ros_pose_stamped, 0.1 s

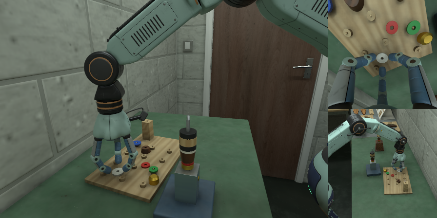R 497 344 898, 0 -1 -100, -67 74 0, 34, tips 0 -25 147, 22 13 146, -22 12 146. Base. Camera 133 633 1190, 56 -77 -30, -82 -58 -2
pose: {position: {x: 0.4974, y: 0.3441, z: 0.8978}, orientation: {x: 0.361, y: -0.933, z: 0.004, w: 0.003}}
gripper: {position: 0.0343}
thumb: {thumb_x: 0.0000, thumb_y: -0.0254, thumb_z: 0.1468}
index: {index_x: 0.0216, index_y: 0.0125, index_z: 0.1464}
middle: {middle_x: -0.0216, middle_y: 0.0125, middle_z: 0.1464}
base: {forward: 0.0000, left: 0.0000, turn_left: 0.000}

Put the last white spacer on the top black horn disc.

pose: {position: {x: 0.4974, y: 0.3440, z: 0.8894}, orientation: {x: 0.361, y: -0.933, z: 0.003, w: 0.002}}
gripper: {position: 0.0346}
thumb: {thumb_x: 0.0000, thumb_y: -0.0258, thumb_z: 0.1465}
index: {index_x: 0.0219, index_y: 0.0128, index_z: 0.1465}
middle: {middle_x: -0.0218, middle_y: 0.0127, middle_z: 0.1465}
base: {forward: -0.0002, left: -0.0001, turn_left: 0.000}
